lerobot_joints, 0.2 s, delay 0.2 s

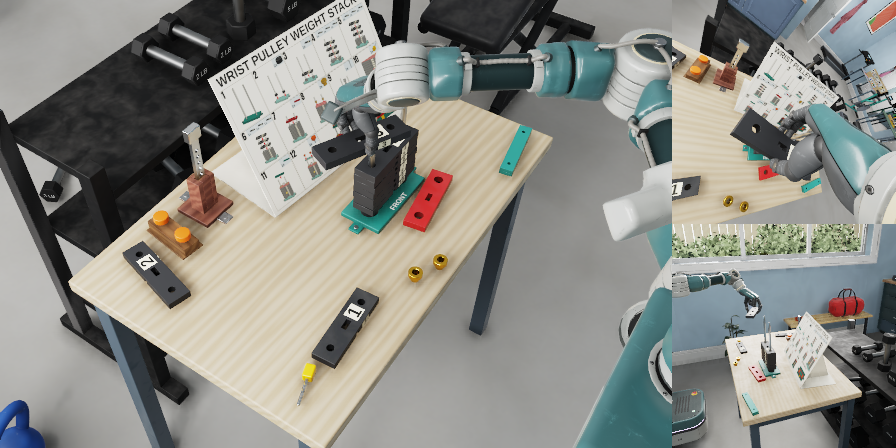R joints 95 63 -94 100 55 -78 64, 598 -338 303, -3 -11 -99, 90 -43 1, 40, tips 15 19 124, 24 73 125, 7 73 125, -10 42 56, -22 42 51. Torso joints 728. Base. Camera 122 431 1108, 37 -55 -75, -83 -56 0
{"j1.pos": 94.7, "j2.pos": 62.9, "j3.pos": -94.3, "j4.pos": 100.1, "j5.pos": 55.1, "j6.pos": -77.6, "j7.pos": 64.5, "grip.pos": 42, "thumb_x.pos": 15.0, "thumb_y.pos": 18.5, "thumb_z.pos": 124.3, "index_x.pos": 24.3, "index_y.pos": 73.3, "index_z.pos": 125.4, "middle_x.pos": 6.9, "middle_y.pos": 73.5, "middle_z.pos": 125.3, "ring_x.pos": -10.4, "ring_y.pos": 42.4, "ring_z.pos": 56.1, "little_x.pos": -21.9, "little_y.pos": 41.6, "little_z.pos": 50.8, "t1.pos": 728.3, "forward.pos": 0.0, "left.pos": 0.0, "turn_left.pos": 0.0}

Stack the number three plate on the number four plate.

{"j1.pos": 98.8, "j2.pos": 69.0, "j3.pos": -91.7, "j4.pos": 86.6, "j5.pos": 68.9, "j6.pos": -65.5, "j7.pos": 28.0, "grip.pos": 26, "thumb_x.pos": 17.8, "thumb_y.pos": 52.5, "thumb_z.pos": 113.3, "index_x.pos": 22.2, "index_y.pos": 55.8, "index_z.pos": 121.2, "middle_x.pos": 5.4, "middle_y.pos": 56.6, "middle_z.pos": 119.2, "ring_x.pos": -10.6, "ring_y.pos": 42.6, "ring_z.pos": 55.9, "little_x.pos": -21.5, "little_y.pos": 41.6, "little_z.pos": 50.7, "t1.pos": 728.4, "forward.pos": 0.1, "left.pos": 0.0, "turn_left.pos": 0.0}
